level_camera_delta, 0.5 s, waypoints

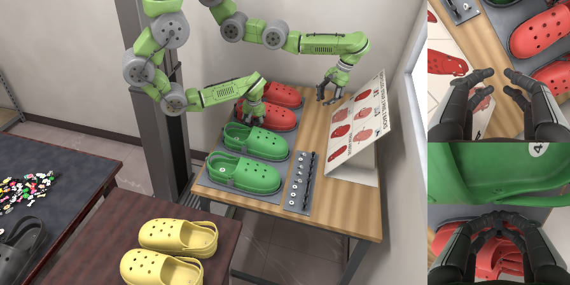R 150 849 1099, 8 95 30, -94 -3 34, 0, tips 18 -6 146, 18 7 146, -18 12 147, -18 -12 147. L 446 751 1118, -29 96 -1, -62 -18 76, 16, tips 18 16 147, 18 -16 146, -18 -16 147, -18 16 147. Base. Camera 898, -2 66 75, 100 3 0

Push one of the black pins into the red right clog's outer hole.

R500500501500500500510t500490500i500508500m500503499r500496499 L500500500500500500499i500499500m500500500r500500500 B500500500
